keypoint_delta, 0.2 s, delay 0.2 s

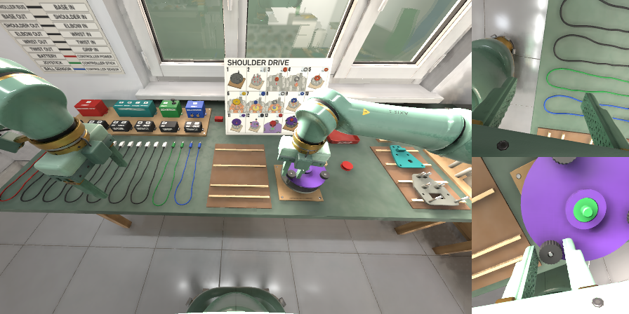R 166 393 258, 0 100 -1, 98 0 -20, 31. L -298 323 198, 0 100 0, 9 0 100, 77. Base. Head 0 51. Camera 496, 0 78 63, 100 0 0

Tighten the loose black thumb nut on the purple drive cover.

R500500500510500459489501544 L500500500 B500500500
